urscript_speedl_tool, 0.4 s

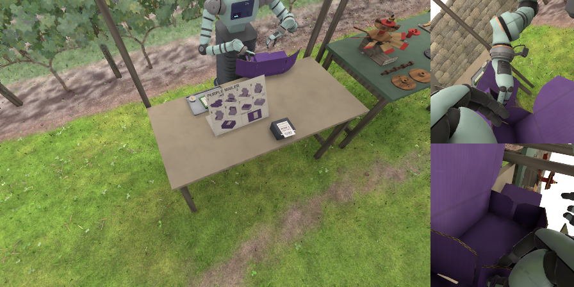R 275 1075 1405, 26 55 -79, 96 -7 27, 0, tips 13 33 103, 18 42 105, 4 44 104. L 403 991 1506, -6 100 -4, 89 7 45, 44, tips 12 -11 104, 18 -67 106, 3 -67 105. Base. Camera 1964, -3 85 53, 100 3 0

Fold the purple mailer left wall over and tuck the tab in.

speedl(in_tool([0.000, -0.001, 0.000, 0.00, 0.00, 0.00]), a=5) # right
rq_move(255) # right
set_thumb([0.003, -0.001, 0.002]) # right
set_index([0.000, 0.000, 0.000]) # right
set_middle([0.000, 0.000, 0.000]) # right
speedl(in_tool([-0.159, -0.138, 0.002, 0.17, 0.05, 0.46]), a=5) # left
rq_move(114) # left
set_thumb([0.000, 0.000, 0.000]) # left
set_index([0.000, 0.000, 0.000]) # left
set_middle([0.000, 0.000, 0.000]) # left
set_base([0.000, 0.000, 0.000])
